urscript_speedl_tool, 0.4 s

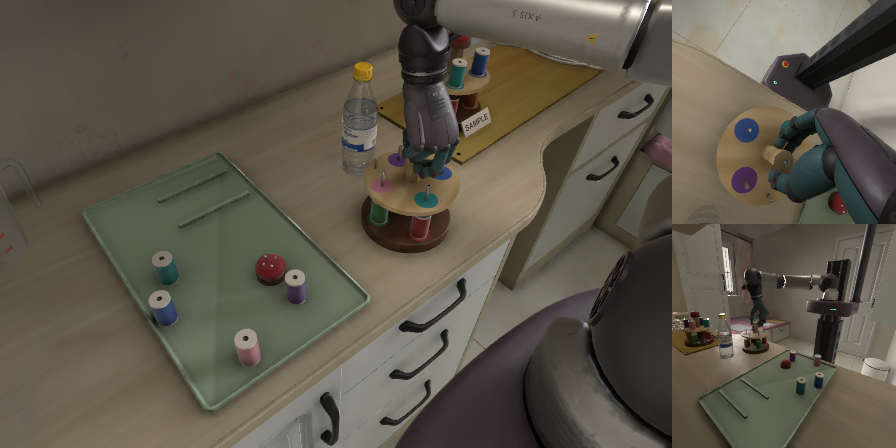R 133 463 600, -22 91 36, 48 42 -77, 26, tips 15 27 124, 24 68 125, 6 69 126, -10 42 56, -22 41 51. Base. Camera 613, 1 72 69, 100 -2 0

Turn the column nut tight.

speedl(in_tool([-0.004, 0.001, 0.000, 0.01, 0.91, 1.92]), a=5)
rq_move(224)
set_thumb([0.000, 0.000, 0.000])
set_index([0.000, 0.000, 0.000])
set_middle([0.000, 0.000, 0.000])
set_ring([0.000, 0.000, 0.000])
set_little([0.000, 0.000, 0.000])
set_base([0.000, 0.000, 0.000])
